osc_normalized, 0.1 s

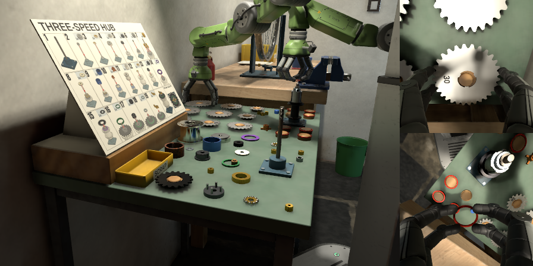R 326 13 930, 0 0 -100, 10 99 0, 22, tips 19 -21 129, 18 18 129, -18 16 129, -18 -18 129. L 639 223 821, 0 0 -100, 78 63 0, 113, tips 19 64 148, 18 -64 148, -18 -64 147, -18 62 147. Base. Camera -541 928 1111, 82 -49 -30, -51 -86 1

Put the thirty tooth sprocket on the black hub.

[0.000, 0.000, 0.000, 0.000, 0.000, 0.000, 0.89, 0.000, 0.000, 0.000, 0.000, 0.000, 0.000, 0.000, 0.000, 0.000, 0.000, 0.000, 0.000, 0.000, 0.000, 0.000, 0.000, 0.000, 0.000, -0.44, 0.000, 0.000, 0.000, 0.000, 0.000, 0.000, 0.000, 0.000, 0.000, 0.000, 0.000, 0.000, 0.000, 0.000, 0.000]
